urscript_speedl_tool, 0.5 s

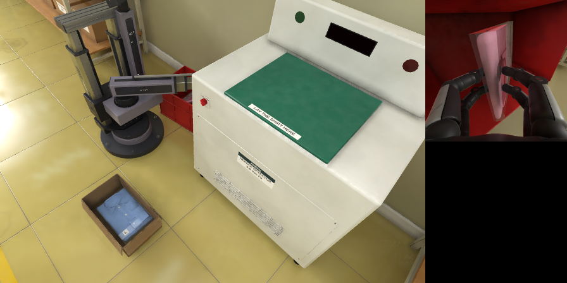R -30 1307 1514, -32 83 46, -64 -55 54, 21, tips 18 -20 144, 18 17 144, -18 18 145, -18 -19 144. Camera 1611, 3 78 63, 100 -4 0

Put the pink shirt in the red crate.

speedl(in_tool([0.013, -0.058, 0.081, 0.02, 0.00, 0.00]), a=5)
rq_move(242)
set_thumb([0.000, 0.000, 0.000])
set_index([0.000, 0.000, 0.000])
set_middle([0.000, 0.000, 0.000])
set_ring([0.000, 0.001, -0.002])
